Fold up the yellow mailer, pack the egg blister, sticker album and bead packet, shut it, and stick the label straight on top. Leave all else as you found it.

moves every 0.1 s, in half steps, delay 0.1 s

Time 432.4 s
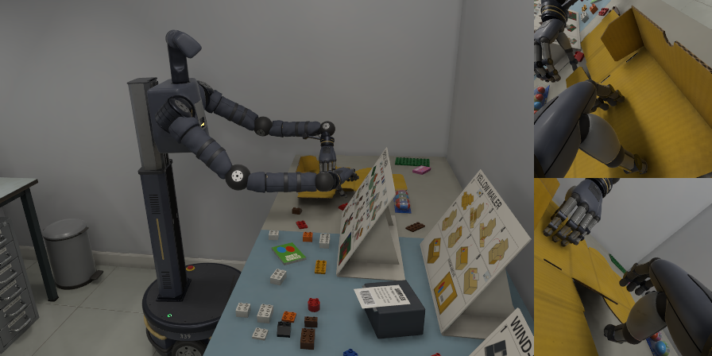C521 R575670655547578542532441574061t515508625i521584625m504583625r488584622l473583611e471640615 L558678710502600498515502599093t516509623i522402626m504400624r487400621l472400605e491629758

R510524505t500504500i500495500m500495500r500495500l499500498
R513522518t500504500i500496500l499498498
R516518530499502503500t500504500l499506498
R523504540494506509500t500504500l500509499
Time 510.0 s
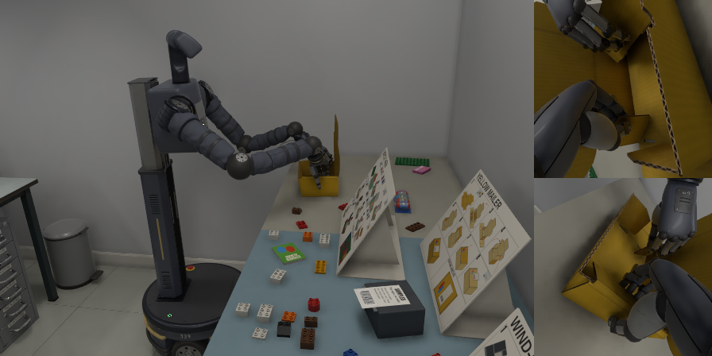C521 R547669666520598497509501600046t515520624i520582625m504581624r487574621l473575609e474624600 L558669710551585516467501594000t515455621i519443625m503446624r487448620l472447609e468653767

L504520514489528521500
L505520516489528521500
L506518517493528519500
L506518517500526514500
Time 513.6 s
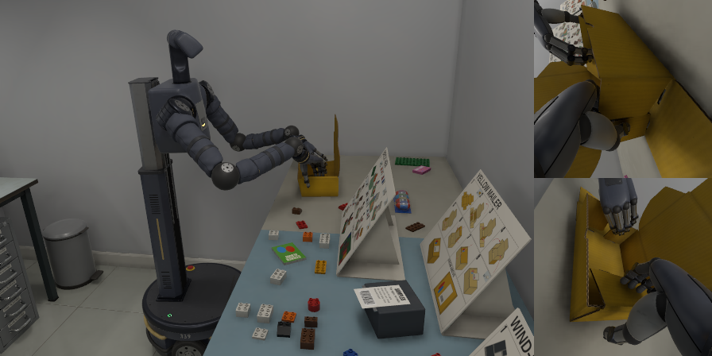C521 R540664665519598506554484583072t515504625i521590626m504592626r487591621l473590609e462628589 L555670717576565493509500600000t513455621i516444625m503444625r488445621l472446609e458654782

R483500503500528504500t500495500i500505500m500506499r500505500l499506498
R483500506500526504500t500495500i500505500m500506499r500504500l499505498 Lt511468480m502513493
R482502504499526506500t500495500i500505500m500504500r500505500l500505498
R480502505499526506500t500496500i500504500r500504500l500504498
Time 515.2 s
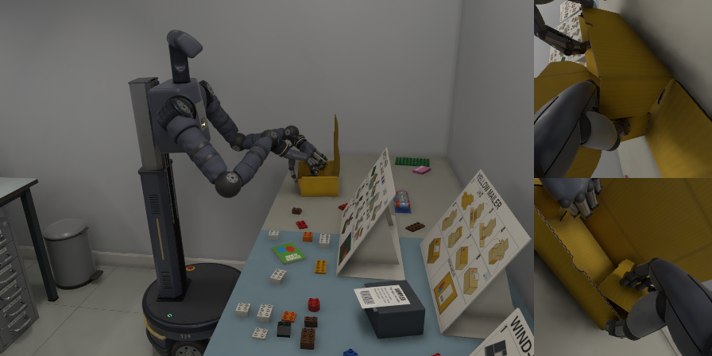C521 R532663671520597486596484524059t515514625i521586626m505591625r488593621l472594608e462641602 L556670717576565493509500600000t514455621i517444625m505444625r488445621l472446609e458654782

R526506500493510500500t500487499
R526506500493510500500t500495499m500501500r499499500 Lr500509495
R526508500494508501500t500499500
hold
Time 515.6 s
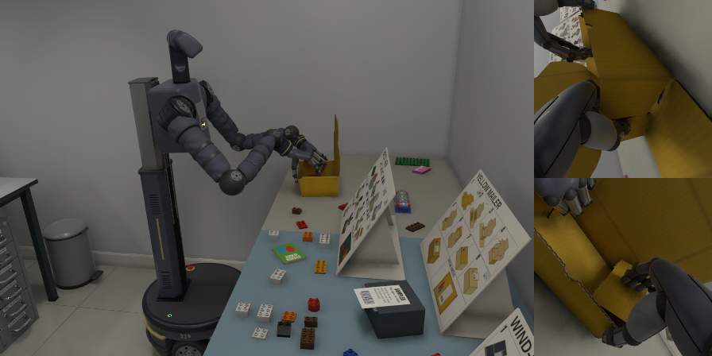C521 R536663671520596480597483518077t515500624i521592625m504591625r488591622l472594608e465641607 L556670717576565493509500600000t514455621i517444625m505444625r487445621l472446609e458654782

R511506498t500503500
Rt500503500r499501501
hold
hold
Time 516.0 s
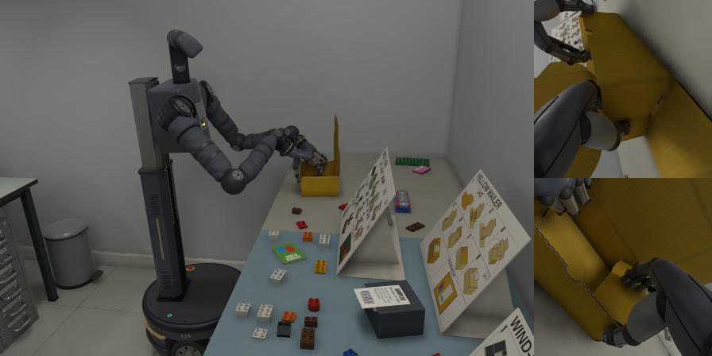C521 R538663671520596479597484517076t515501624i521592625m504591625r488592622l472594608e466641608 L556670717576565493509500600000t514455621i517444625m505444625r486445621l472446609e458654782

Rt500502500r499501500 L502528503502498499500
L502534503501498497500
Rt500502500 L502538503501498497500t507467479i503522490m500511495r502504499
L501542502501498497500
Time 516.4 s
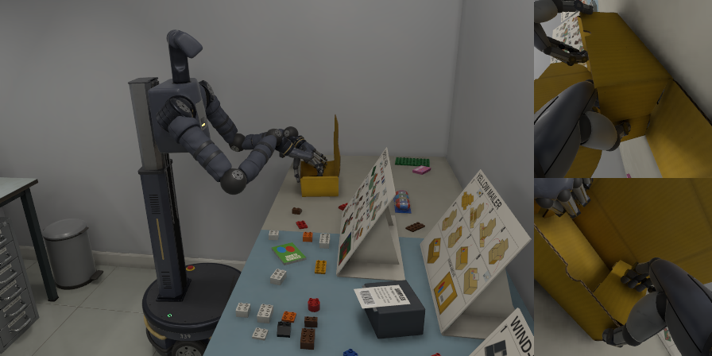C521 R537663671520596479597484518075t515502624i521592625m504592625r488593622l472594608e466641608 L556670717578562493508501600000t514455621i517444625m505444625r486445621l472446609e457655782

Rr499500500
L502540503
Rm499500500 L502538503503500505500
Rr499500500
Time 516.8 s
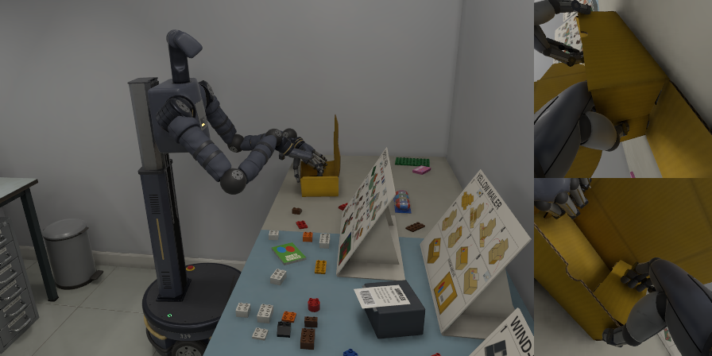C521 R537663671520596479597484518075t515502624i521592625m504592625r487593622l472594608e466641608 L555671717580560493508502600000t512454621i520443625m504443625r488444622l472446609e455656782

Rt500499501i500502500m499503501r499502500l500502499
R505508497t500498501r499503500
R503508498t500497500i500503500m500504500r499504500l500503499
R501510497t500496500i500504500m500506500r500505500l500504498
R501510497t500495500i500505500m500508500r500506500l500506497
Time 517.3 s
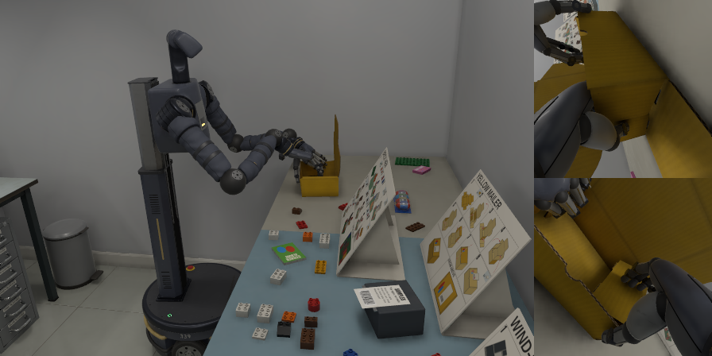C521 R537663671520596479597484518079t515500625i521594625m504594626r487596622l473594608e466641608 L555671717580559493508502600000t512454621i520443625m504443625r488444622l472446609e455656782

R501510497i500504500m500507500r500506500l500504498
R502510499t500498500m500505500r500504500
hold
Rm499500500r501500500
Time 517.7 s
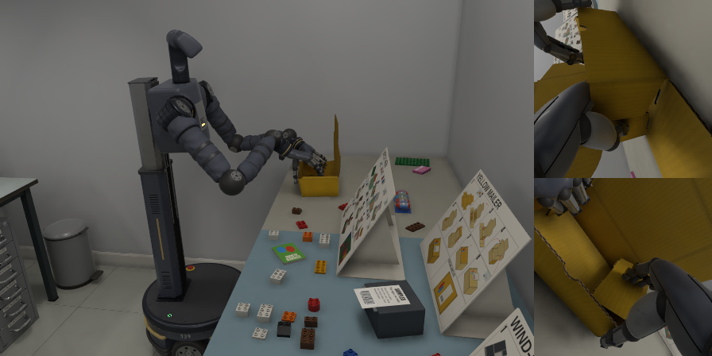C521 R536664671520596479597483518091t515495625i521599625m504603625r487603621l472600605e465641607 L555671717580559493508502600000t512454621i520443625m504443625r488444622l472446609e455656782

R506506499m500499500r501498500
Rm500498500
Rm500497500r500497500
R513506499m500496500r500497501
R522504498r500496501
R527504498m499496500
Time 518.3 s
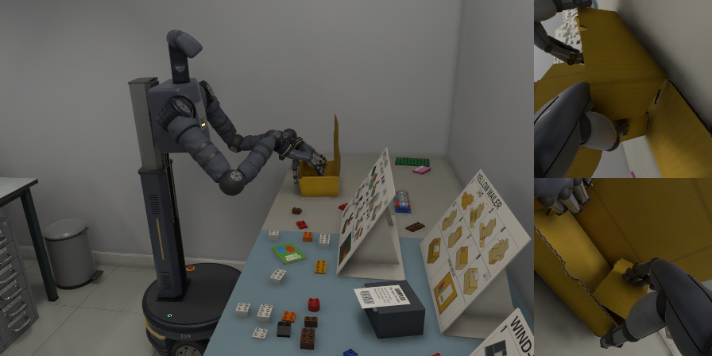C521 R536664671520596479597483518091t515495625i521599625m504602625r488602621l472600605e465641608 L555671717580559493508502600000t512454621i520443625m504443625r488444622l472446609e455656782

R527504498e511490503
R521506499e509492499
Rm500500501r499499500
L502538503504500500500
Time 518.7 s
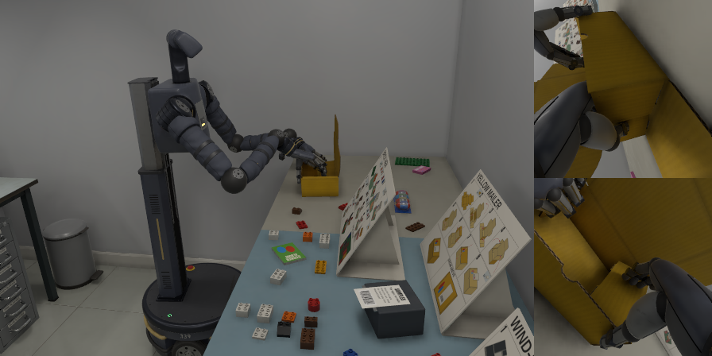C521 R540663670520596479597484518090t515494625i521599625m504598625r488599622l472600605e467640608 L555671717580559493508502600000t512454621i520443625m504443625r488444622l472446609e455656782

R508506497m500501501 L502538503504500491500
Rt500501500r499500500 L502538503502500487500
L502538503503500489500
Rm500501500 L502538503505500492500
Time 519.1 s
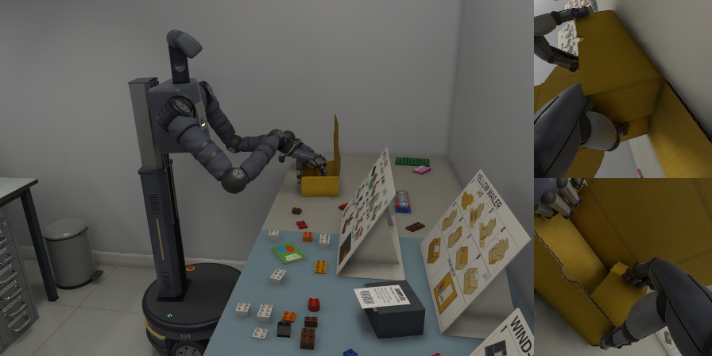C521 R540663670520596479597484518090t515494624i521599625m504598625r488599622l472600605e467640608 L555671717584553493508502600000t512454621i520443625m504443625r488443622l472446609e452657783

hold
Rt499501500
Rm499501500
R504506500t499502500m500501500
R492506498504492510500m500500499
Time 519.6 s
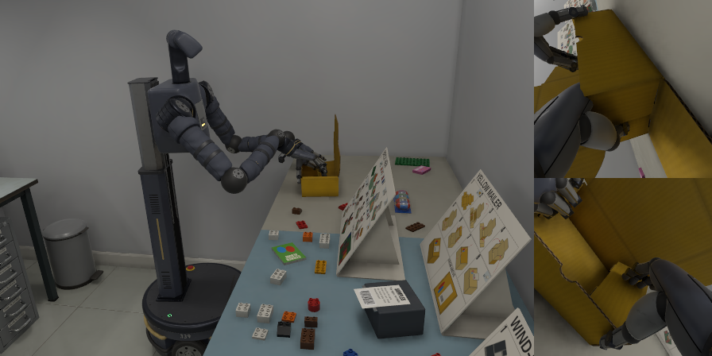C521 R540663670520596479597484518091t515494624i521599625m504599625r488599621l472600605e467640608 L555671717585552493507501600000t513454621i520443625m504443626r488443622l472446609e452657783

R479506497506482517500t499501500m501500500r499500500
R482508490507472519500t500499500m500499500
R491508485508466514500t500498500i500501500m500500501r500498501l500501500
R498508482511464510500r500496502
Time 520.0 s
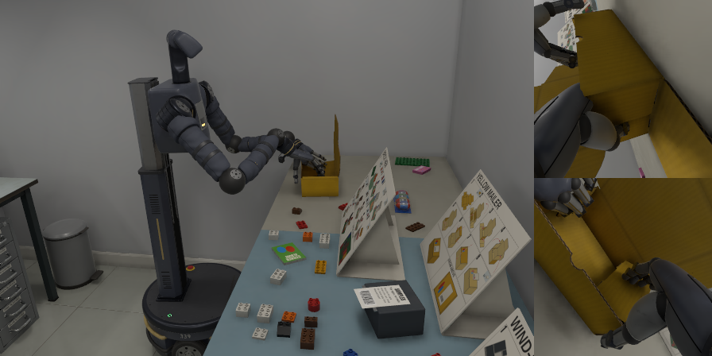C521 R536664669514598484595491529090t515495624i521599625m504600625r487604621l472600605e465638603 L555671717585552493507501600000t513454621i520443625m504443626r488443622l472446609e452657783

R501508483511464510500t501500500i500499500m500499500r500494502l500499500
R503508486510466508500t500501500i500499500r500493502
R507508489508468505500t500504500i500496500m500497500r501493501l500498501
R512506493506472501500t500504501i500498500m500499500r501493500
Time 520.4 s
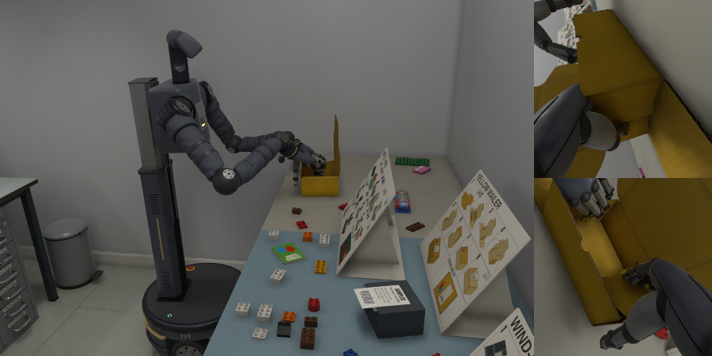C521 R535664666513599494585492553090t515494624i521599625m504599625r487603621l473597606e461635594 L556671717585552493507501600000t513454621i520443625m504443626r488443622l472446609e452657783

R517506497502476499500t500509501i500496501m500498500r501492500l499499501
R519508500501476497500t500513501i500494501m500497500
R518508498502478496500t500508501i500496501r500494500l500498501
R518506498503478498500t500502500i500498500r500498500l500498501
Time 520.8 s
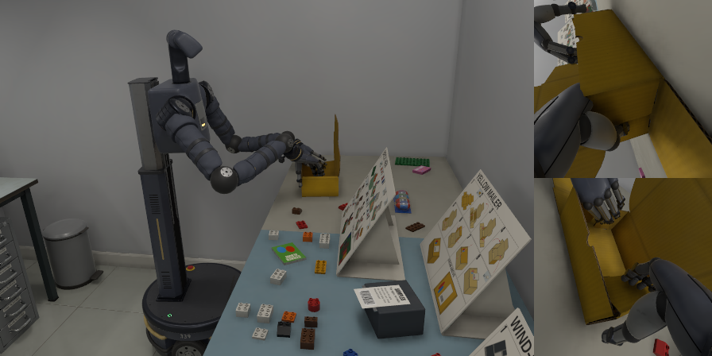C521 R537664665515599499573490568078t515503625i521594626m504597625r488596621l472595607e461632591 L556671717585552493507501600000t513454621i520443625m504443626r488443622l472446609e452657783

R518506498502478496500t500500499i500499500m500498500r500499500l500497501
R519506500502474496500r500498500
R521506499504470495500t500501500i500498500m500498500l500498501
R523504500505468492500t500502500i500498500m500498500
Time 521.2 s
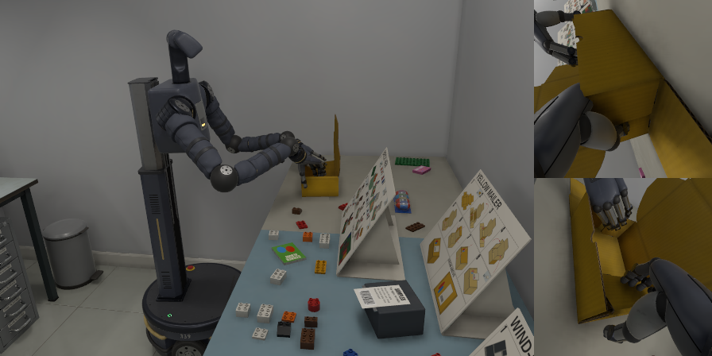C521 R539665665518598504559486580071t515507625i521592626m504595625r488593621l472592608e461630589 L555671717585552493507501600000t513454621i520443625m504443626r488443622l472446609e452657783

R526504500506466491500t500503500i500497499m500497500r500498500l500497501
R527506502506462491500
R526506500505462492500t500503500i500497500m500497500l500497500
R523506500505466492500t500504500i500496500m500496500r500498500l500497500
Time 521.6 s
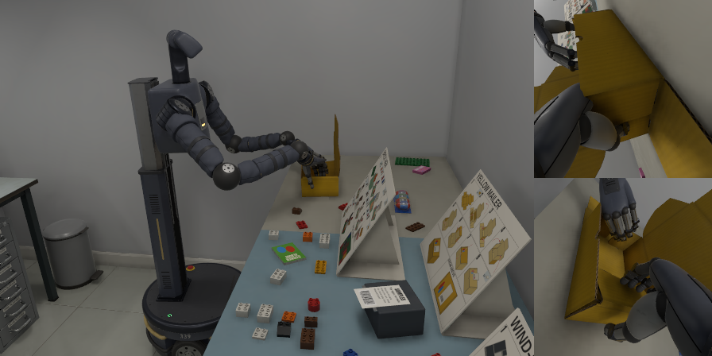C521 R544665665522597513536480591066t515509625i521588626m504592625r488591621l472589609e463629591 L555671717585552493507501600000t513454621i520443625m504443626r488443622l472446609e452657783

R522506501505470492500i500496500m500496500l500497500
R514506500502482496500t500503500i500496500m500496500l500497500
Rt500504500i500496500m500496500r500499500l500497500
R506506501t500504499i500495500m500496500r500499500l500497500
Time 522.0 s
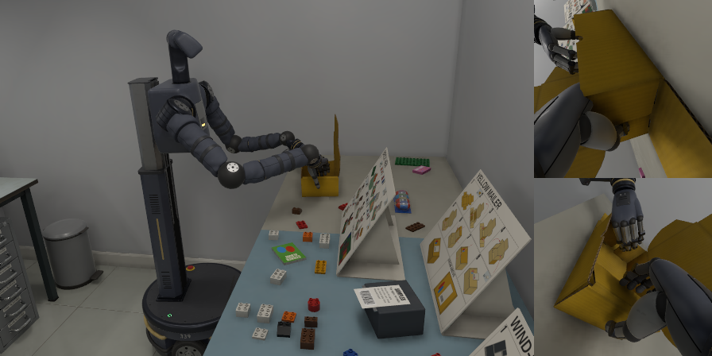C521 R547665665523595521515475596059t515513625i521585626m504587625r488589621l472585609e467629595 L556671717585552493507501600000t513454621i520443625m504443626r488443622l472446609e452657783

Rt500504499l500497500
Rt500504499i500494499m500497499r500499500l500496500
Rt500495500i500498500m500498500r499494500l500502500
hold
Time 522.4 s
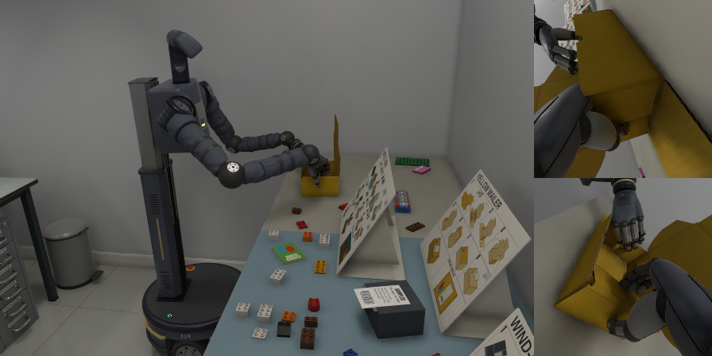C521 R547665665523595521515475596050t515518624i521582625m504583625r488588621l472581609e467629595 L555671717585552493507501600000t513454621i520443625m504443626r488443622l472446609e452657783

Rt500497500r500499500l500501500
R507508500500494500500t500502500r500493500l500496500
R509514504502484499500t500508500i500496500m500499500
R510518505497482499500t500508500
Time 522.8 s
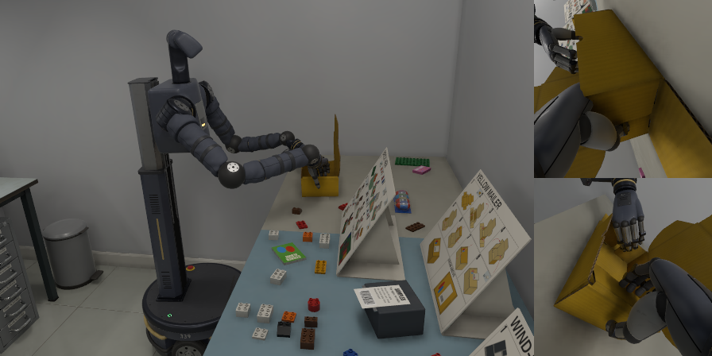C521 R547666665523595521513475596053t515514624i521582626m504582625r487583621l472582609e467629595 L555671717585552493507501600000t513454621i520443625m504443626r488443622l472446609e452657783

R510520505491486501500i500496500m500498500r500497500l500498500
R508520502485494502500t500506499i500496499m500497499r500497500l500497500
R507520503480500503500i500496499
R507520503477504505500t500505499i500496500m500497500r500497500l500498500
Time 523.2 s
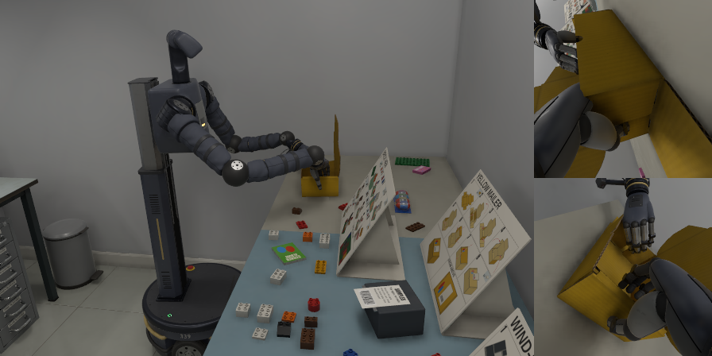C521 R548669666521596518504480598045t515520624i521579625m504580625r487576621l472578609e470629599 L556671717585552493507501600000t513454621i520443625m504443626r488443622l472446609e452657783

R507518503478506506500t500506499i500496500l500498500
R506516501480504505500t501506499i500496500m500497500
R506514499480504503500t501508499i500495500m500497500r500498500l500498500
R506512499483504503500t501508499i500495500m500497500l500498500
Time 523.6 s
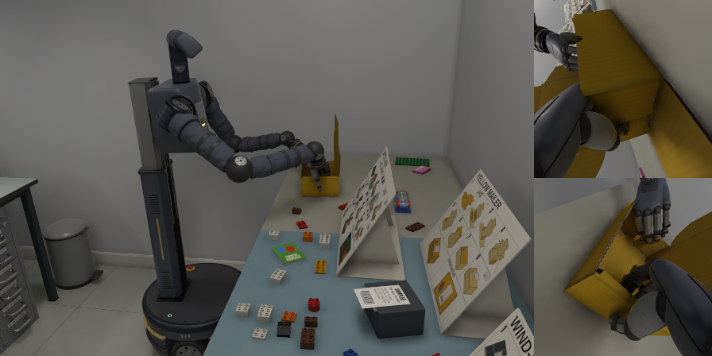C521 R548671665518598503507496600037t515524623i521575625m504577625r487573621l472575609e473626600 L556671717585552493507501600000t513454621i520443625m504443626r488443622l472446609e452657783

R504510500486502504500t501508499i500494500m500497500r500497500l500497500
R504508500t501508499i500494499m500496500r500497500l500497500
R506508499496500500500i500494499r500497500l501497500
R505508497t501508499m500497500r500497500l501497500
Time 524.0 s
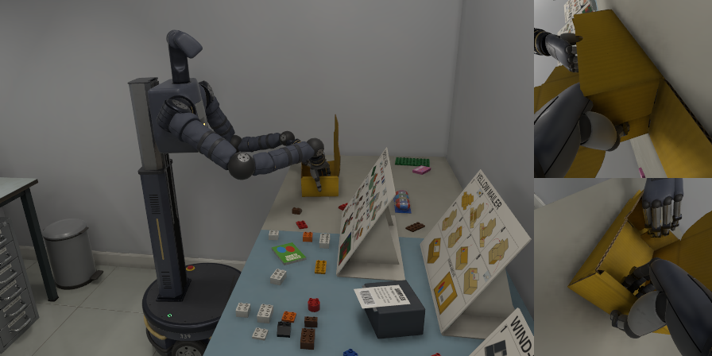C521 R548672664517598493509506599028t515529623i521570625m504573625r487570621l472572609e475624601 L556671717585552493507501600000t513454621i520443625m504443626r488443622l472446609e452657783

Ri500495499m500497499r500497500l500497500
R503504498t500507498i500495499m500497499r500497500l500497500e501494494
R505504497i500494499
Rm500498500r500498500l500498500
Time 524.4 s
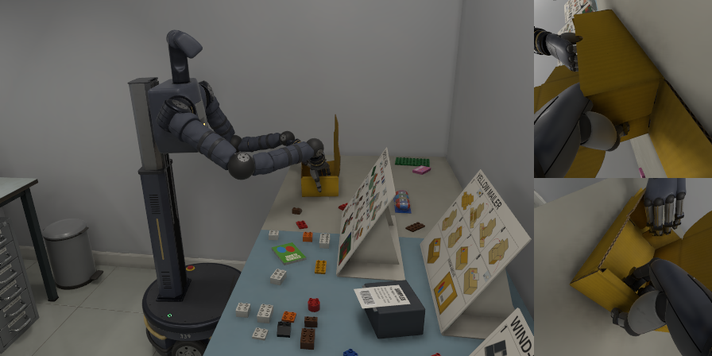C521 R547673663517598492509507599021t515532623i521568625m505569624r487567621l472569609e475624601 L556671717585552493507501600000t513454621i520443625m504443626r488443622l472446609e452657783

R505504497501500502500t501505499i500494499
Rr500498500
Rt501505499i500493499m500498500l500499500
hold
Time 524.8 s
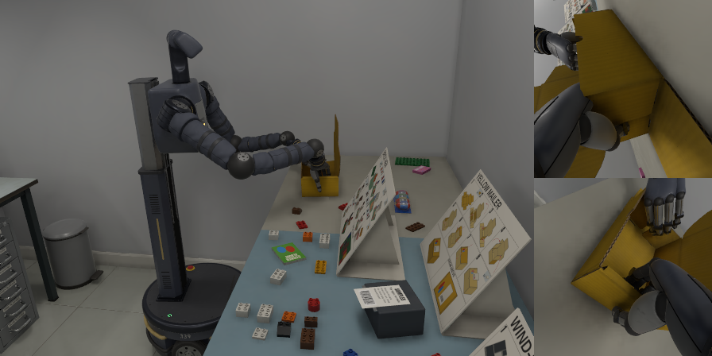C521 R547673663517598492509506599018t515534622i521568625m505568624r487566622l472567609e475623600 L556671717585552493507501600000t513454621i520443625m504443626r488443622l472446609e452657783

Rt501505499r500497499l500499500
Ri499493498m500497499l500498500
hold
Rt501506499
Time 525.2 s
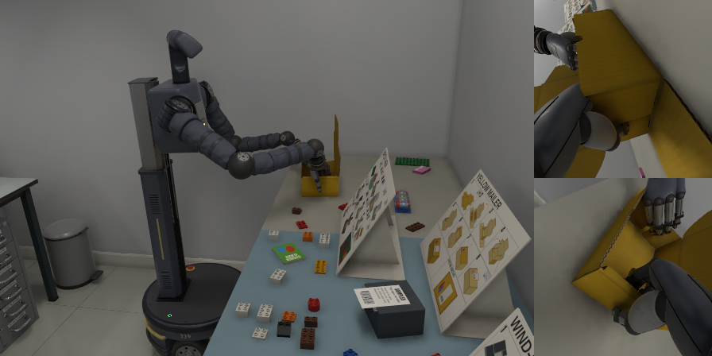C521 R547673663517598492509506599017t515535623i521567625m505567624r487565621l472565609e475623600 L556671717585552493507501600000t513454621i520443625m504443626r488443622l472446609e452657783

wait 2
Ri500493499
Rm500497499l500499500
Ri500492498
hold
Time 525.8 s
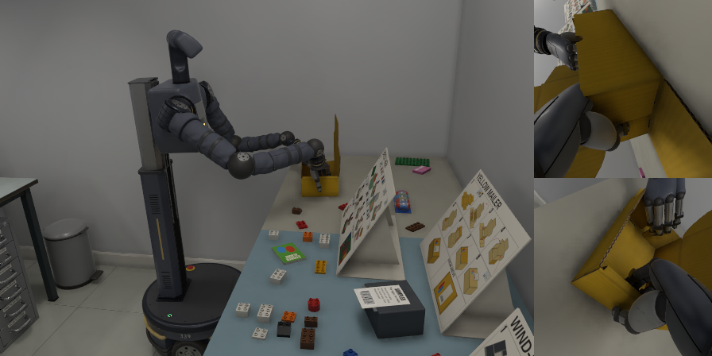C521 R547673663517598492509506599016t515535623i521566625m505566624r487565621l472564609e475623600 L556671717585552493507501600000t513454621i520443625m504443626r488443622l472446609e452657783

hold
Rt501506498
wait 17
Rt501505499m500496499
hold
hold
hold
hold
hold
R506506499l500499500
R506510499
